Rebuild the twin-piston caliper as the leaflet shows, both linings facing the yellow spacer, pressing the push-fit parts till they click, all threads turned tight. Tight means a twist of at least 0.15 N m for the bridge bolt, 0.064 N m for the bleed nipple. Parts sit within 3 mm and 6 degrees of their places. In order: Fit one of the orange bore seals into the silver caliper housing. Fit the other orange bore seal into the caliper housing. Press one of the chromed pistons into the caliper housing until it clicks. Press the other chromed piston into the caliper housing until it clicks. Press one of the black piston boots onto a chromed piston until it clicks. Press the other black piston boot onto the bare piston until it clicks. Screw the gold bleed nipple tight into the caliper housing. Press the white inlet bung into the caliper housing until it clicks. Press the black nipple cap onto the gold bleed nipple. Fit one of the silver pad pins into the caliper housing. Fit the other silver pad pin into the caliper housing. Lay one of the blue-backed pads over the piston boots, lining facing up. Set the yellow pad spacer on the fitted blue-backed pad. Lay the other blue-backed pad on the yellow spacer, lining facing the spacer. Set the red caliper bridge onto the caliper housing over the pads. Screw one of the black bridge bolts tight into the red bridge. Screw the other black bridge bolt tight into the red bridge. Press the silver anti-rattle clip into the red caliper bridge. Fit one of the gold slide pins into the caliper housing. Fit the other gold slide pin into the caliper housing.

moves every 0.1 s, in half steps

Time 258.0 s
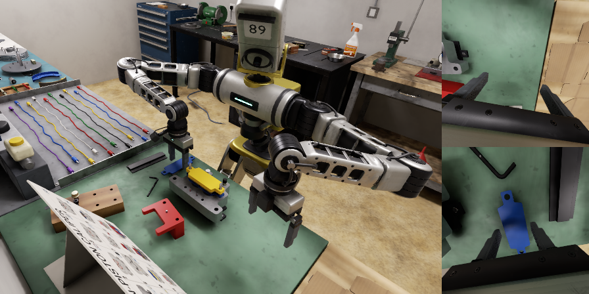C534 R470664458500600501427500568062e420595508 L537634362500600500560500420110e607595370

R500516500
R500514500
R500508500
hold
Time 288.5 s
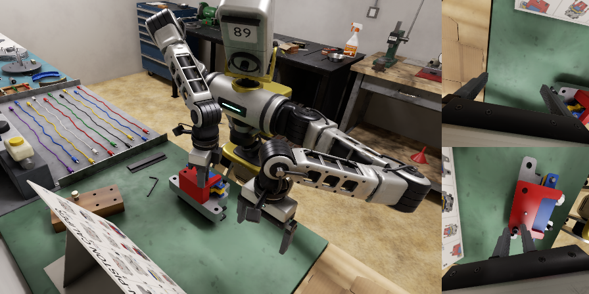C534 R495635400499600500529500596022e464544455 L531634356501600500427500568110e601596361

R500500500500454500500
R500500500500414500500
R500500500500396500500
R500500500502392499500
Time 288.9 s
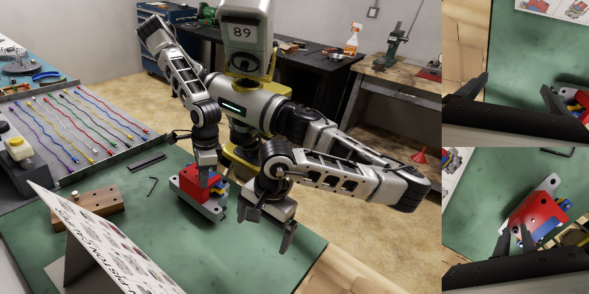C534 R495635401499600500468500595022e458548453 L531634356501600500427500568110e601596361

R500500500502390499500
R500500500500392500500
R500500500500392500500e475526492
R500500500500390500500
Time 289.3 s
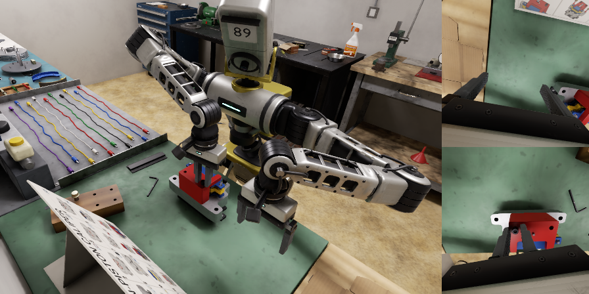C534 R495635400500600500409500542022e450555451 L531634356501600500427500568110e601596361

R500500500500390500500
R500500500500392500500
R500500500501392502500
R500500500501392502500
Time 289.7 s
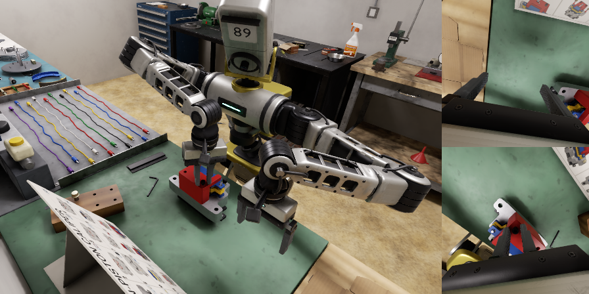C534 R495635400499600500407499464022e445562449 L531634356501600500427500568110e601596361

R500500500500390500500
R500500500502390499500e486526493
R500500500502392499500
R500500500500392500500
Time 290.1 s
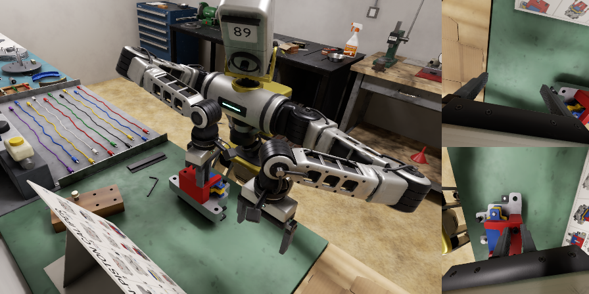C534 R495635400500600500462500408022e442568448 L531634356500600500427500568110e601596361

R500500500500390500500
R500500500500390500500
R500502500500392500500e495518495
R500502500501392502500
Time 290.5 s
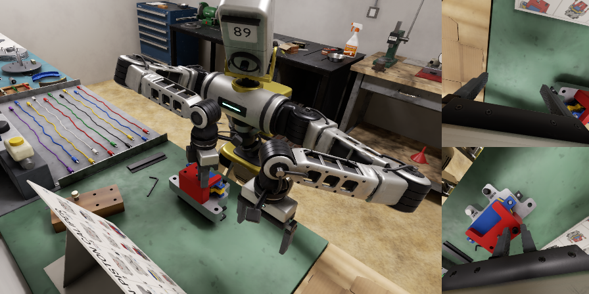C534 R495635400500600499540500408022e440573447 L531634356501600500427500568110e601596361

R500500500501390502500
R500500500502390499500
R500500500502390499500
R500500500500398500500
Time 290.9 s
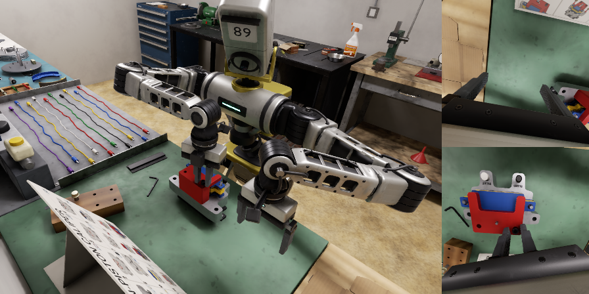C534 R495635400500600500590500457022e439578445 L531634356501600500427500568110e601596361

R500500500500436500500
hold
R500502500
R500502500502500499500
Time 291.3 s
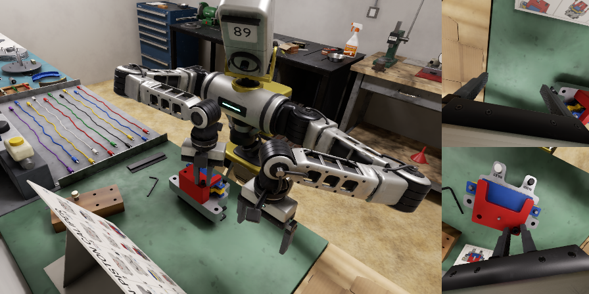C534 R495635400500600500599500484022e438580445 L531634356501600500427500568110e601596361

R500500500500500500484
R500500500500500500500
hold
R500500500
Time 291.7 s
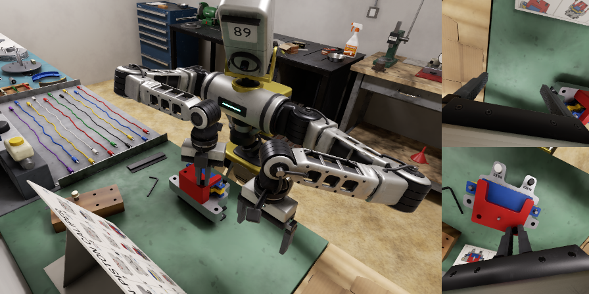C534 R495635400500600500599500484012e439580445 L531634356501600500427500568110e601596361

R500500500500524500500
R500500500500566500500e505482503
R500500500500598500500
R500500500500608500500
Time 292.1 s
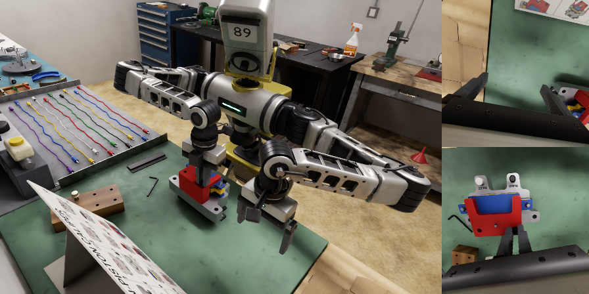C534 R495635400500600500584500446012e439577446 L531634356501600500427500568110e601596361

R500500500500608500500
R500500500500608500500
R500500500500608500500e508474506
R500500500500608500500
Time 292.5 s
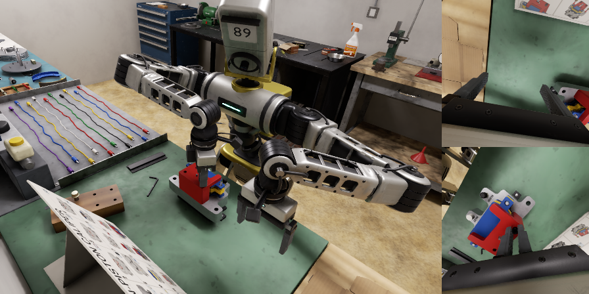C534 R495635400500600500519500402012e440573447 L531634356501600500427500568110e601596361

R502500499500608500500
R502500499500608500500
R502500499500608500500
R500500500500608500500e516468506
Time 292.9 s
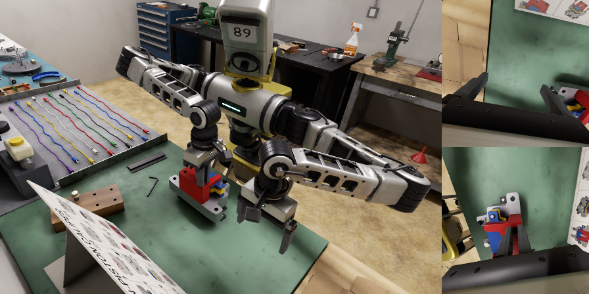C534 R495635401500600500435500424012e442568448 L531634356501600500427500568110e601597361

R500500500500608500500
R500500500500610500500
R499498498500610500500
R499498498500608500500
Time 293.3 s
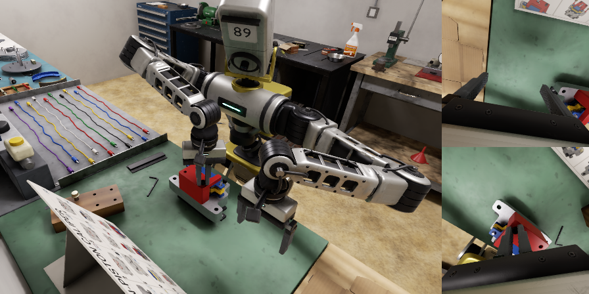C534 R495635401500600500401500484012e446561450 L531634356501600500427500568110e601596361

R499498498500608500500
R499498498500608500500e529464509
R499498498500608500500
R499498498501608502500
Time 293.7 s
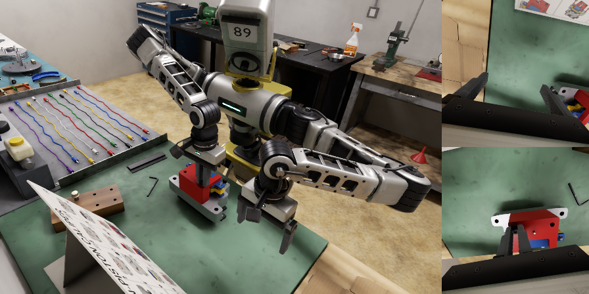C534 R495635401500600500426500567012e451554451 L531634356501600500427500568110e601596361

R499498498501608502500
R499498498500608500500
R499498498500608500500
R500498500501608502500
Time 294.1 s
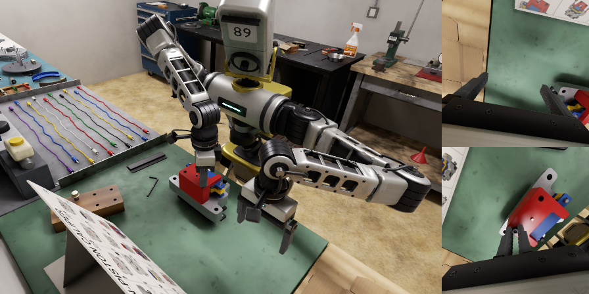C534 R495635401501600500497500600012e458548453 L531634356501600500427500568110e601596361

R500498500501608502500
R500498500501608502500
R500498500500586500500
R500498500500542500500
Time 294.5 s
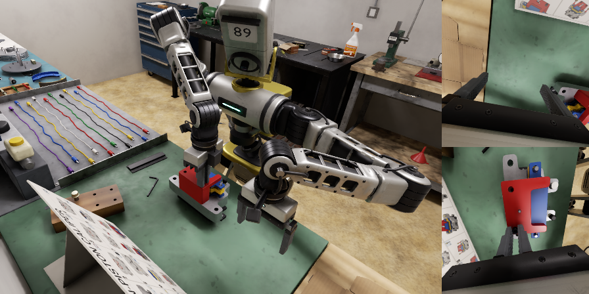C534 R495635400500600500558500582012e467543455 L531634356501600500427500568110e601596361

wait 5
R500496500
hold
hold
R500496500500500500510
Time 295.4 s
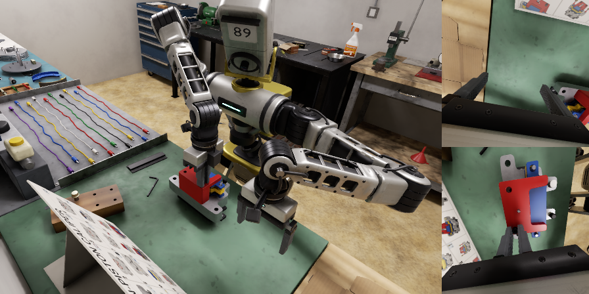C534 R495635400500600500561500579012e467543455 L531634356501600500427500568110e601596361

hold
hold
hold
R500502500500478500500
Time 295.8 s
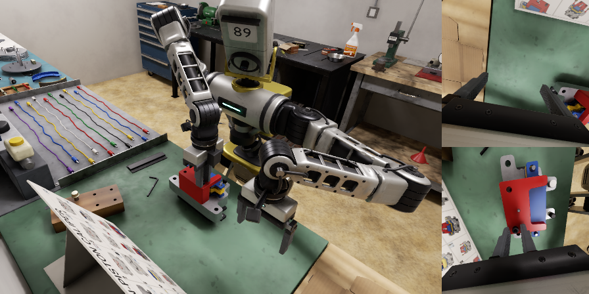C534 R495634400500600500561500579022e467543456 L531634356501600500427500568110e601596361

R501502502500436500500
R501500502500404500500
R500500500500394500500
R500500500500394500500
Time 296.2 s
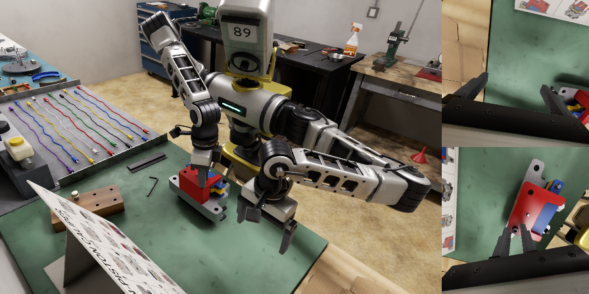C534 R495635401500600500505500600022e460547454 L531634356501600500427500568110e601596361

R500500500500394500500
R500500500500394500500
R500500500500394500500
R500500500500394500500
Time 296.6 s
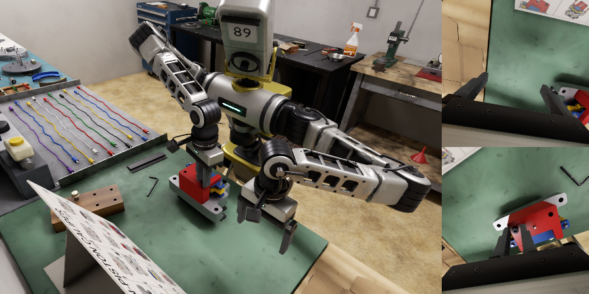C534 R495635401500600500440500580022e452553452 L531634356501600500427500568110e601596361

R500500500500392500500e477528492
R500502500500392500500
R500500500500394500500
R500500500500394500500
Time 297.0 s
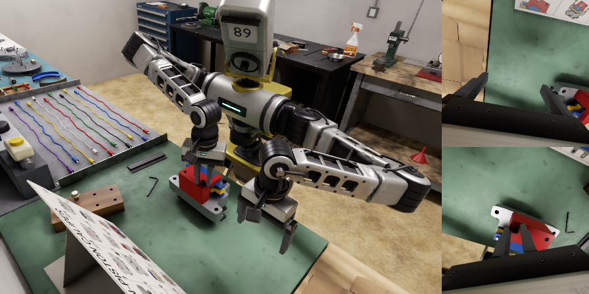C534 R495635400500600500400500504022e447560450 L531634356501600500427500568110e601597361

R500500500500394500500
R500500500500394500500
R500500500500394500500e486526493
R500500500500394500500
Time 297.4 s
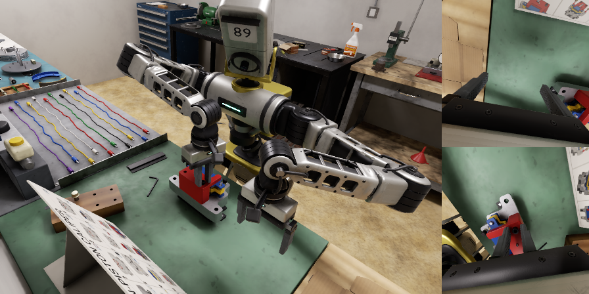C534 R495635400500600500427500432022e443566448 L531634356501600500427500568110e601596361

R500500500502394499500
R500500500502392499500
R500500500500392500500e493520496
R500502500500394500500
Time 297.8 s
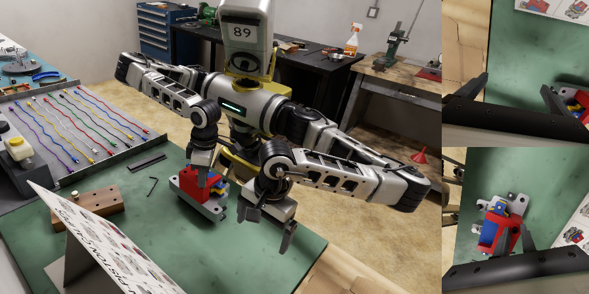C534 R495634400500600500497500400022e441572447 L531634356501600500427500568110e601596361

R500500500500394500500
R500500500500394500500
R500500500500392500500
R500500500500392500500
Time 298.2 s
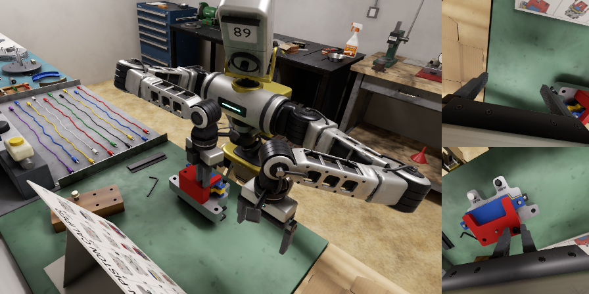C534 R495635401500600500569500428022e439577446 L531634356501600500427500568110e601597361

R500500500500394500500e497514497
R501502502502418499500
R502500499500458500500
hold
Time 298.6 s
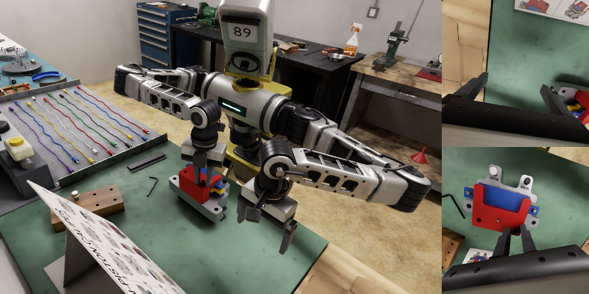C534 R495635401500600500597500475022e439580445 L531634356501600500427500568110e601596361

R500500500
R500500500500502500485
hold
hold
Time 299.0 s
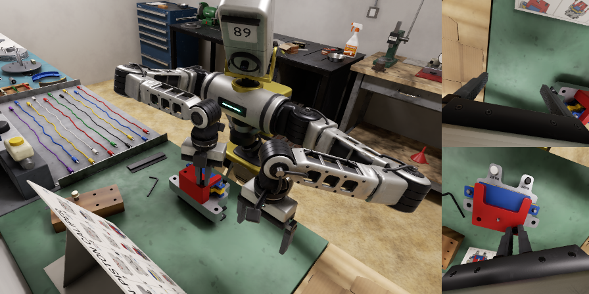C534 R495635400500600500597500477012e439580445 L531634356501600500427500568110e601596361

hold
R500500500500506500500
R500500500500544500500
R500500500500584500500
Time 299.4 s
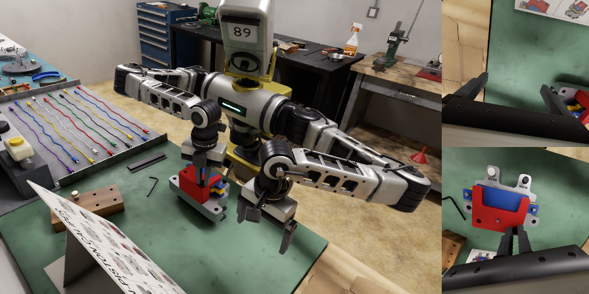C534 R495635400500600500596500471012e439579445 L531634356501600500427500568110e601596361

R500500500500604500500
R500500500500608500500
R500500500500608500500e509474504
R500500500500608500500
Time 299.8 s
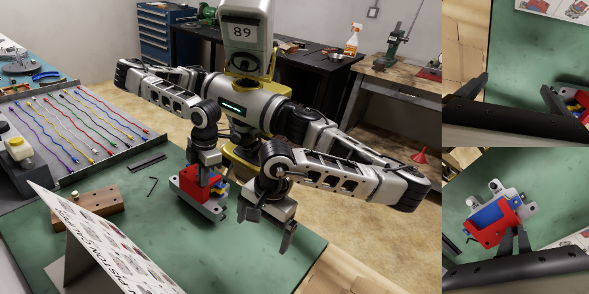C534 R495635401500600500550500413012e440575446 L531634356501600500427500568110e601596361

R500500500500610500500
R500500500500610500500
R500500500500608500500
R500500500500608500500e512470507
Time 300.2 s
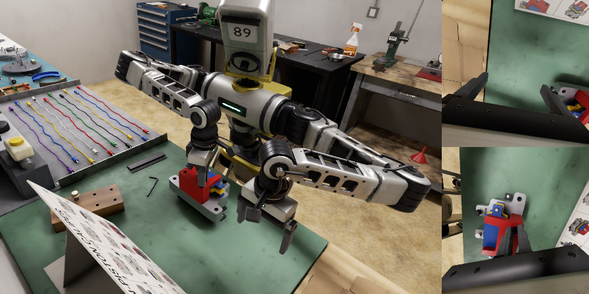C534 R495635401500600500462500407012e441570447 L531634356501600500427500568110e601596361

R500500500500608500500
R500500500500608500500
R500500500500608500500
R500500500500608500500
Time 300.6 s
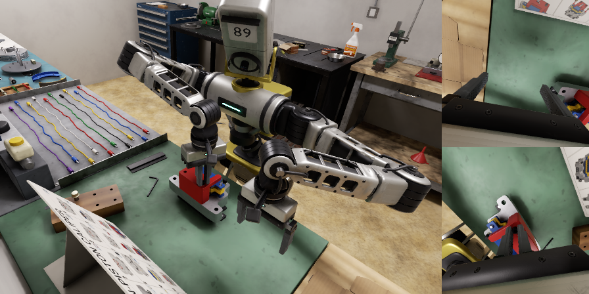C534 R495635401500600500407500462012e444564449 L531634356501600500427500568110e601596361

R500500500501608502500e523466508
R500500500501608502500
R500498500500610500500
R500498500500610500500
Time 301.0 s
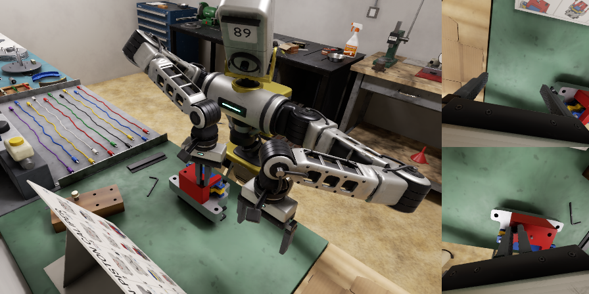C534 R495635401500600500409500541012e449557451 L531634356501600500427500568110e601597361

R500498500501608502500
R500498500501608502500
R500498500500608500500
R500498500500608500500e540464512
